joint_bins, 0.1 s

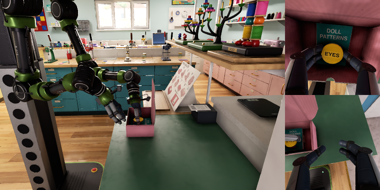R joints 25 -17 128 43 -92 64, 446 -293 152, 56 -14 -82, -9 -99 11, 34, tips 0 -26 145, 12 25 146, -12 25 146. L joints -33 17 77 31 -68 113, 519 -113 43, 14 1 -99, -2 -100 -1, 48, tips 0 33 145, 12 -31 147, -12 -32 146. Torso joints 688. Base. Camera 519 -978 514, 3 94 -35, 100 -3 -1

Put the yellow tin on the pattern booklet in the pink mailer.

128 128 128 128 128 128 69 128 128 128 128 128 128 128 128 128 128 128 128 128 128 128 67 128 130 128 128 126 128 128 127 128 128 128 128 128
